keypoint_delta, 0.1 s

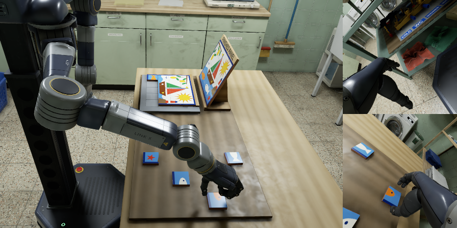R 171 661 529, 0 100 0, 100 0 5, 63, tips 15 8 124, 24 86 125, 7 86 126, -10 40 66, -21 39 59. L -318 1035 1277, 0 100 0, -100 0 -5, 96, tips 15 12 123, 21 -106 124, 4 -106 125, -13 -107 122, -28 -104 102. Base. Camera 1541, 3 59 81, 100 -5 0

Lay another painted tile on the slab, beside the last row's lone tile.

R500504500495500500504500500t500500500i500499500m500500500r500500500l500500500 L500500500 B500500500
